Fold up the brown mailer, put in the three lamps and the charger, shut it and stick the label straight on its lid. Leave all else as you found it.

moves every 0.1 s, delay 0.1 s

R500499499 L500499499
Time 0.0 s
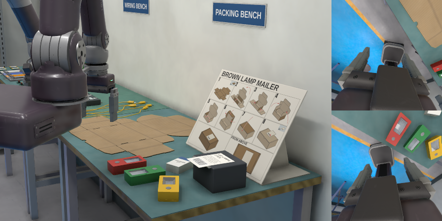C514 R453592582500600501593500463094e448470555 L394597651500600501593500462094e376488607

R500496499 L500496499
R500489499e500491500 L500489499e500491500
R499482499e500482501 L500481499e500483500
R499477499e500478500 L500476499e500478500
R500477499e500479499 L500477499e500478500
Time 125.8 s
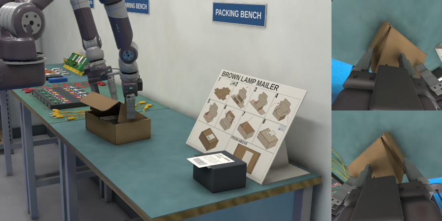C514 R471608666499597525524525406094e449491627 L445606702523597490580475446075e407487693

R506503509500483496500 L472482529500510501460
R503502506500489497500 L462482516499507501460
L455485494499506501460
L455488475499506502500
L457490464499506502500
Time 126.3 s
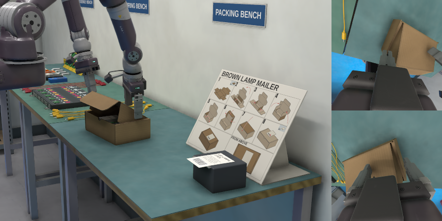C514 R473609669499597525540523411094e449493628 L425598705520597486572476435000e395477697

L461492458499507502500
L466493455498507502500
L484494452498507502500
L503496449499507502500
L518498448499507502500
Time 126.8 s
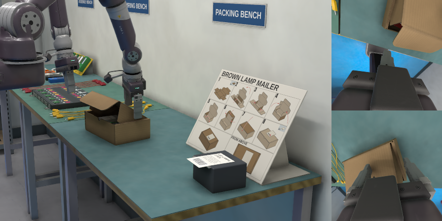C514 R473609669499597525540523411094e449493628 L414595682516597483564476427000e392472684

R500500499 L527498450498506502500
L531498452498506502500
L529498456498506501500
L517498471498504500500
L506499489
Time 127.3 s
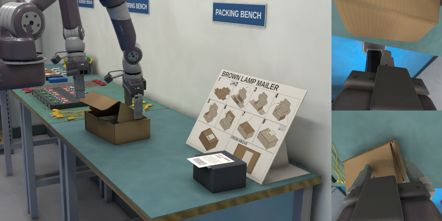C514 R473609669499597525540524411094e449493628 L428594660511597479557477421000e403472668

hold
Le510497502
L499499499
hold
L501500500
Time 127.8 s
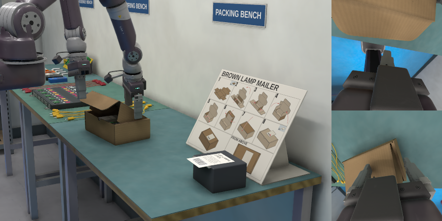C514 R473609669499597525540524411094e449493628 L428594659511597478556476421000e403472668

L511505508500499500500
L520511515500498500500
L518518514
L512523509
L508524506
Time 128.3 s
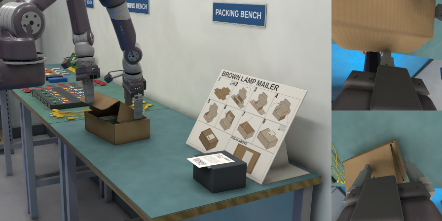C514 R473609669499597525540524411094e449493628 L435602665511597478558476422000e409480672

L507522505
L507519505
L507516505
R499500500500499500500 L506512505
R500500500500498500500 L505508504
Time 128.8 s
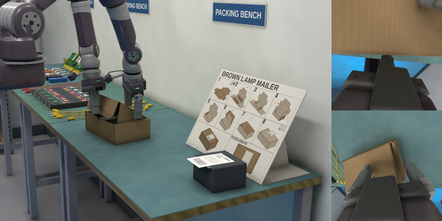C514 R473609669499597525540523412094e449493628 L439612668511597478558476422000e414490675

R499501500500498500500 L504504503
L502502502
hold
hold
hold
